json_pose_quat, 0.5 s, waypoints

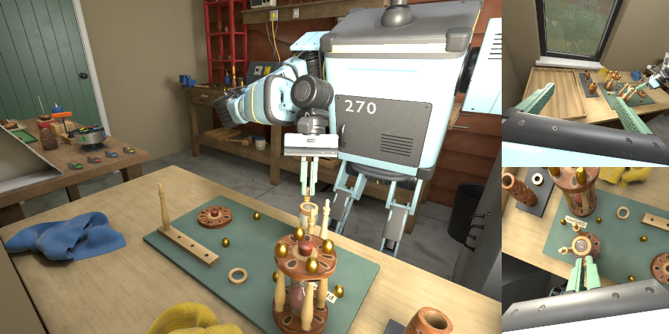R 479 -31 945, 30 18 -93, 52 -85 0, 6. L 297 481 1145, 87 -37 -32, -38 -92 3, 110. Base. Camera 962 191 1230, -72 -57 -40, -62 79 -1
{"right": {"position": [0.479, -0.031, 0.945], "rotation": [0.048, -0.947, -0.266, -0.174], "gripper": 0.006}, "left": {"position": [0.297, 0.481, 1.145], "rotation": [0.125, 0.800, -0.148, 0.567], "gripper": 0.110}, "base": [0.000, 0.000, 0.000]}

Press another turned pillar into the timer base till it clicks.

{"right": {"position": [0.479, -0.031, 0.931], "gripper": 0.000}}
